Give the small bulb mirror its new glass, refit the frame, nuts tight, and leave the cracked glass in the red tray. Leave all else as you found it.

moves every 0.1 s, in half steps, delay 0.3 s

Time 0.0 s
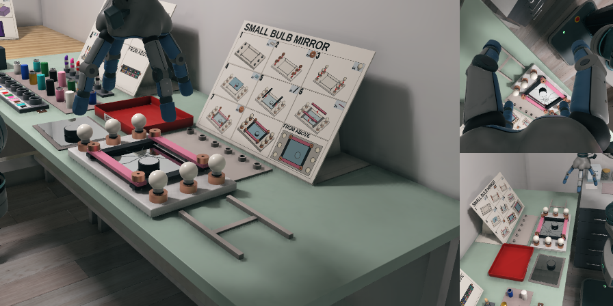C522 R466564462500600500438500579160t500407658i593500658m500593658r407500658e396517455

hold
R500496500
R500486500e500486500
R500472500e500470500
R500460500e500460500
R500450500e502458502
R500448500e502458502
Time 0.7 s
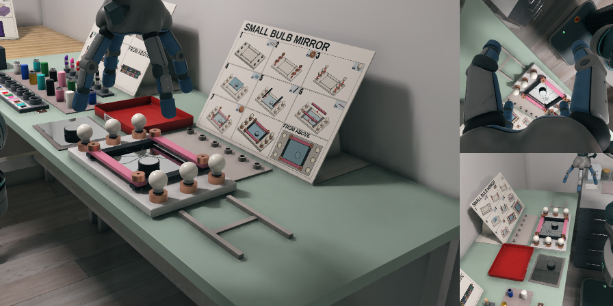C522 R466560462500600500438500579160t500407658i593500658m500593658r407500658e396514455

R500456500e500458500
R500458500e500458500
R500458500e500458500
R500458500e500458500
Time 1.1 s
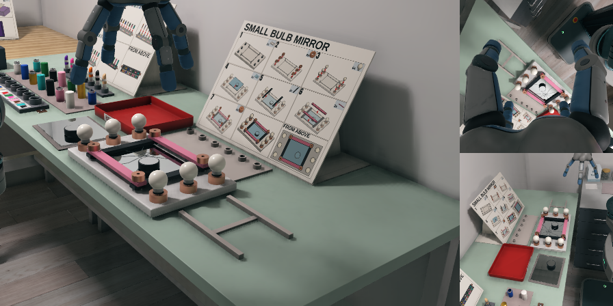C522 R466550462500600500438500579160t500407658i593500658m500593658r407500658e397505455

R500460500e500458500
R500460500e500458500
R500458500e500458500
R500458500e500458500
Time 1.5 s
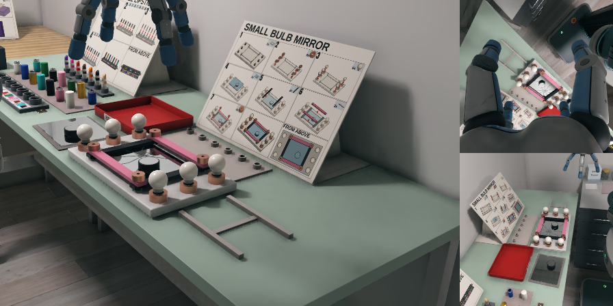C522 R466541462500600500438500579160t500407658i593500658m500593658r407500658e397496455

R500462500e498458498
R500470500e496458499
R500484500e496472499
hold
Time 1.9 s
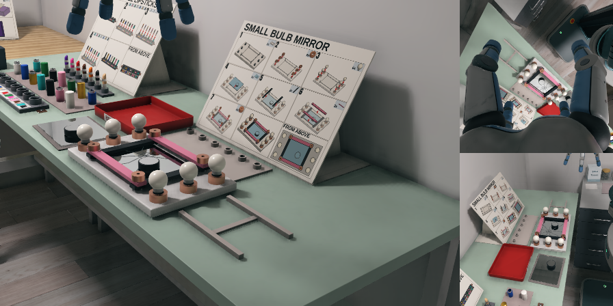C522 R466532462500600500438500579160t500407658i593500658m500593658r407500658e397487455

hold
hold
hold
R498502502500506500500t500501500i499500500m500499500r501500500
